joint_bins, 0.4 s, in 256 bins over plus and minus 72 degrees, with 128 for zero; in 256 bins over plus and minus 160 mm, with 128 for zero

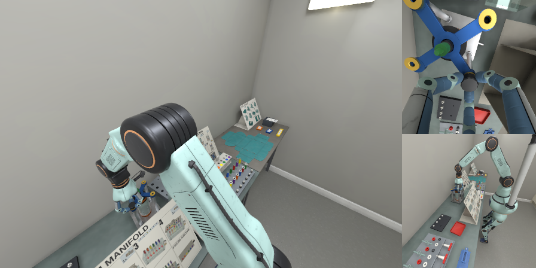R joints -11 28 100 -1 47 -150, 491 96 212, 0 0 -100, -95 32 0, 24, tips 0 -19 146, 18 10 147, -18 10 146. Torso joints 309. Base. Camera 30 143 804, 57 -63 -53, -74 -67 0

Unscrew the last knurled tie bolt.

128 128 128 128 128 121 51 128 116 132 143 137 135 113 136 135 128 128 128 128
